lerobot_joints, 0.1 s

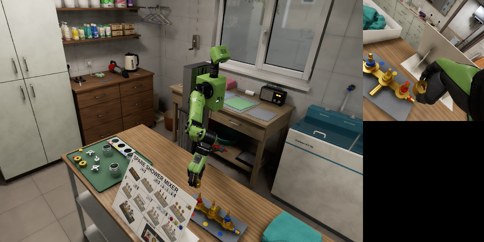R joints 57 47 54 -90 41, 547 -655 986, 0 0 -100, 23 -97 0, 35, tips 15 20 124, 24 69 125, 7 70 125, -10 43 56. Torso joints 637. Base. Camera 1120 -1310 1775, -64 61 -47, 67 74 3
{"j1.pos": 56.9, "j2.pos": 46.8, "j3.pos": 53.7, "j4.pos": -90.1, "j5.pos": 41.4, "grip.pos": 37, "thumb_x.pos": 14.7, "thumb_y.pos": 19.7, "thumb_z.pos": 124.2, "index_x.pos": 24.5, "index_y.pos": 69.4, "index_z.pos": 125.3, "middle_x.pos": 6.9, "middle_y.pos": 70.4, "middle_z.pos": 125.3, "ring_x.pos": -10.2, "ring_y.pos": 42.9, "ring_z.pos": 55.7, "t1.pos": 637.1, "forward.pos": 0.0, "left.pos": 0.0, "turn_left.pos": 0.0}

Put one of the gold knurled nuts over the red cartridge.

{"j1.pos": 56.8, "j2.pos": 46.8, "j3.pos": 53.7, "j4.pos": -90.1, "j5.pos": 41.4, "grip.pos": 21, "thumb_x.pos": 16.7, "thumb_y.pos": 37.7, "thumb_z.pos": 121.2, "index_x.pos": 23.4, "index_y.pos": 62.9, "index_z.pos": 124.0, "middle_x.pos": 6.4, "middle_y.pos": 59.6, "middle_z.pos": 121.5, "ring_x.pos": -10.2, "ring_y.pos": 42.3, "ring_z.pos": 56.2, "t1.pos": 637.1, "forward.pos": 22.8, "left.pos": 0.0, "turn_left.pos": 0.3}
